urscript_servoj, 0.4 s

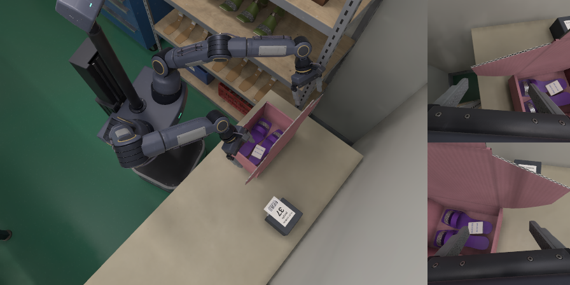R joints 0 38 41 90 108 -59 65, 583 -51 240, 56 0 -83, 0 -100 0, 110. L joints -9 54 -55 40 53 73 119, 722 299 260, 48 -29 -83, -52 -86 0, 110. Torso joints 542. Base. Camera 665 -431 1329, -19 31 -93, 90 44 -3
servoj([-0.0001, 0.6652, 0.7129, 1.5699, 1.8805, -1.0337, 1.1293]) # right
rq_move(0) # right
servoj([-0.1512, 0.9424, -0.9670, 0.6946, 0.9313, 1.2666, 2.0807]) # left
rq_move(0) # left
set_torso([0.542])
set_base([0.000, 0.000, 0.0000])

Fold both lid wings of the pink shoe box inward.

servoj([0.1643, 0.5473, 0.7258, 1.6300, 1.8757, -0.8894, 1.0111]) # right
set_base([0.000, 0.000, 0.0004])
